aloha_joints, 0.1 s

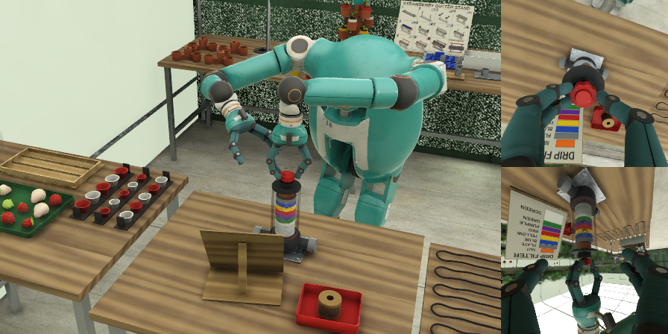R joints 65 53 -38 98 98 -53 -117, 547 -42 247, 27 81 -52, -95 31 -1, 109, tips 0 -64 146, 12 63 146, -12 62 146. L joints 108 35 -77 56 -80 95 164, 588 87 249, 0 0 -100, -51 86 0, 34, tips 0 26 146, 12 -25 147, -12 -25 147. Torso joints 473. Base. Camera 1661 781 975, -69 -53 -49, -61 79 1
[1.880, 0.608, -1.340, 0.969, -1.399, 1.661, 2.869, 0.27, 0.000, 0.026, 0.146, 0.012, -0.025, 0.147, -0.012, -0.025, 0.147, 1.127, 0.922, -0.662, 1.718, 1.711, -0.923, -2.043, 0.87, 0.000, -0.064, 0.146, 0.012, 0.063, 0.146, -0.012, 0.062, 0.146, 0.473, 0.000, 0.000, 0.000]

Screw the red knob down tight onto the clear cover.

[1.880, 0.609, -1.338, 0.970, -1.400, 1.661, 2.849, 0.14, 0.000, 0.024, 0.145, 0.012, -0.021, 0.147, -0.012, -0.021, 0.147, 1.128, 0.922, -0.662, 1.718, 1.711, -0.923, -2.043, 0.87, 0.000, -0.063, 0.146, 0.012, 0.063, 0.146, -0.012, 0.062, 0.146, 0.473, 0.000, 0.000, 0.000]
